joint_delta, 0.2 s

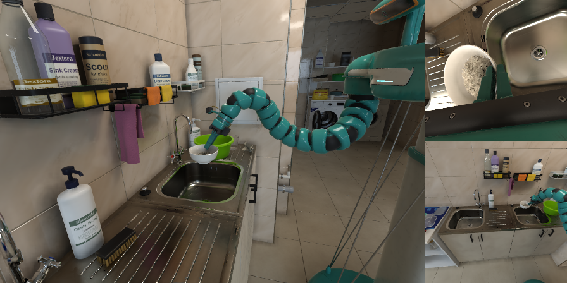R joints -51 21 33 20 47 -38 36, 747 70 196, 50 25 -83, 0 -96 -29, 5. Torso joints 616. Camera 502 852 482, 26 -92 -31, -96 -26 -4

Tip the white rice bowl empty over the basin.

R609501478515550490496495
